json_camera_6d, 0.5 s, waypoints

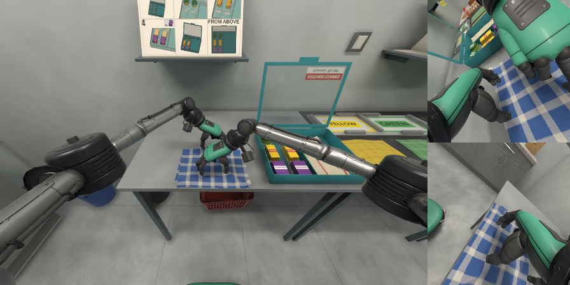R 1 110 548, -1 75 66, -100 1 -2, 76, tips 15 1 125, 24 92 125, 7 92 125, -10 40 66, -21 40 60. L -2 21 645, 1 75 66, -100 2 -2, 74, tips 15 -2 125, 24 -91 125, 6 -92 125, -10 -40 66, -21 -39 59. Base. Head 0 33. Camera 488, 0 -75 -66
{"right": {"position": [0.001, 0.110, 0.548], "rotation": [0.024, 0.656, -0.754, -1.000, 0.010, -0.023], "gripper": 0.076, "thumb": [0.015, 0.001, 0.125], "index": [0.024, 0.092, 0.125], "middle": [0.007, 0.092, 0.125], "ring": [-0.010, 0.040, 0.066], "little": [-0.021, 0.040, 0.060]}, "left": {"position": [-0.002, 0.021, 0.645], "rotation": [0.031, 0.657, -0.754, -1.000, 0.025, -0.019], "gripper": 0.074, "thumb": [0.015, -0.002, 0.125], "index": [0.024, -0.091, 0.125], "middle": [0.006, -0.092, 0.125], "ring": [-0.010, -0.040, 0.066], "little": [-0.021, -0.039, 0.059]}, "base": [0.000, 0.000, 0.000], "head": [0.002, 0.575]}

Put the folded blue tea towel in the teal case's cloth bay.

{"right": {"position": [0.001, 0.132, 0.567], "rotation": [0.023, 0.658, -0.753, -1.000, 0.009, -0.023], "gripper": 0.076, "thumb": [0.015, 0.001, 0.125], "index": [0.024, 0.092, 0.125], "middle": [0.007, 0.092, 0.125], "ring": [-0.010, 0.040, 0.066], "little": [-0.021, 0.040, 0.060]}, "left": {"position": [-0.002, 0.043, 0.665], "rotation": [0.032, 0.658, -0.753, -0.999, 0.025, -0.020], "gripper": 0.074, "thumb": [0.015, -0.002, 0.125], "index": [0.024, -0.092, 0.125], "middle": [0.006, -0.092, 0.125], "ring": [-0.010, -0.040, 0.066], "little": [-0.021, -0.040, 0.059]}, "base": [0.000, 0.000, 0.000], "head": [0.001, 0.575]}
